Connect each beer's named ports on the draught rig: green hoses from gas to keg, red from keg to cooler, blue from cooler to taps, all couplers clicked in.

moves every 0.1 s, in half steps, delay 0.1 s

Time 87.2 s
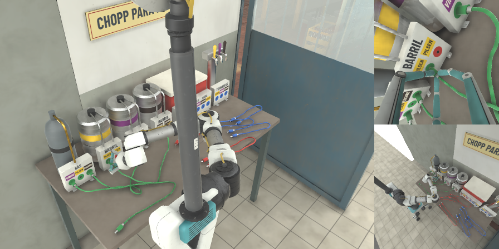C538 R406780531446566552542575449010t500488696i509505698m490506698e523716534

R486494515515500514500i482492493m517490493
R483492517513502514500
R479490522m516489493
R478488524t500503499i483489493
Rt500504498i481487492m518486493
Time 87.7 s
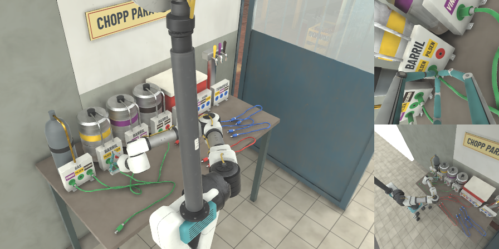C538 R405780533441557557536582456010t500490696i509507698m491509698e524719534

R483490517t500504499m518486493
hold
hold
R495496505
R505500495i481486493e508500501
R510502488500500500500t500497501i488490496m511489496
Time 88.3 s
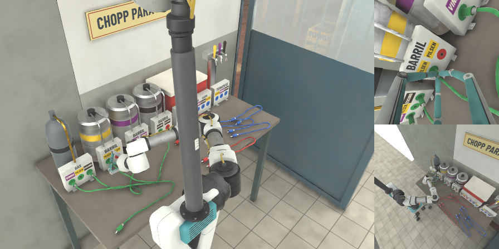C538 R404780533441556557535583456009t500493695i509508698m491510698e523719534

R512502486497500494500t500490502i502499499m499498499
R508498488490500488500t500487504i511506501m491505501
R507492491485500482500t500489503i512509501m490507501
R505474491485500484500m491506501
R506454489488498488500i503502500m497502500
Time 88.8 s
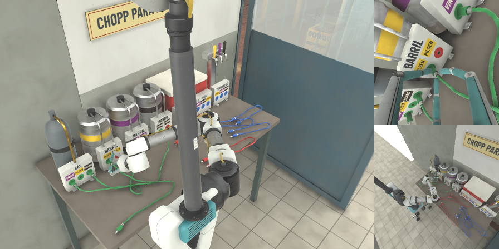C538 R406780532443561555539579453028t500478700i517510699m483510699e523717534

R513436482490494492500
R518426475493486493500e529452505
R521436466494472491500
R520452460494458487500
R523466447493442485500
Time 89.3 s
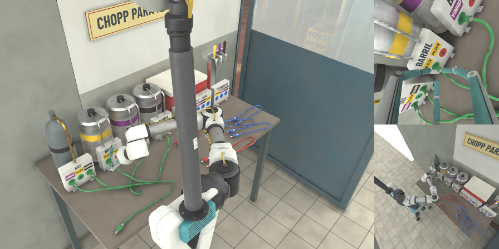C538 R408770528445569547548572450034t500476700i520512699m479512699e526709535

R525474435493432483500
R532482415495422485500
R536490402498418488500
R536496392498416490500
R538500388500416490500e538504496
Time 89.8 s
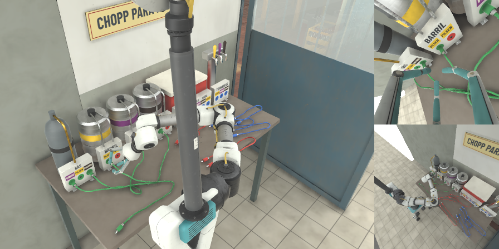C538 R413766512438577517573564477034t500476700i520512699m479512699e540705535

R535502384501416492500e524506498
R535502384503416491500
R535504384503416491500
R533504385505418491500
R532504389505420493500
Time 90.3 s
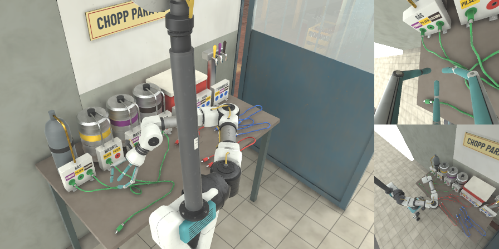C538 R421766487444581482578559523034t500476700i520512699m479512699e543706534

R528506394505426495500
R526520404505434495500
R524534413505442495500
R521554423506452497500e455526498
R519566434504460497500e459530495
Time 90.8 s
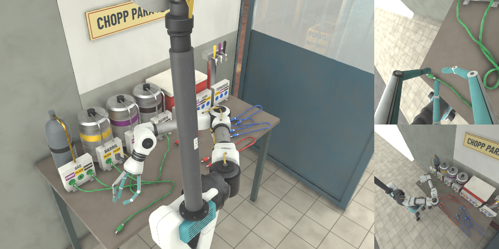C538 R428769465462584461559554560034t500476700i520512699m479512699e533710535

R515564447504470497500
R511556458504476497500
R506536475
R504518485
R501506496500498500500
